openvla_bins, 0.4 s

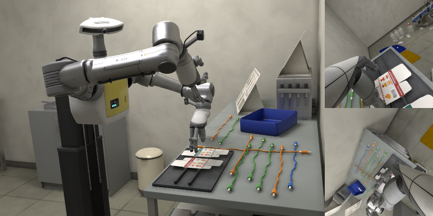R 131 -123 1151, 44 -17 88, 15 98 11, 62, tips 15 28 134, 25 64 135, 5 150 123, -11 65 131. L 148 151 1465, 8 97 22, 34 -24 91, 104, tips 9 10 133, 26 -113 135, 7 -113 135, -11 -44 71. Base. Camera 563, -7 -98 -21

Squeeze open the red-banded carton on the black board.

128 128 128 128 128 128 154 128 128 128 128 128 128 128 128 128 128 128 128 122 142 118 130 136 129 254 128 128 128 128 128 128 128 128 128 128 128 128 128 128 128
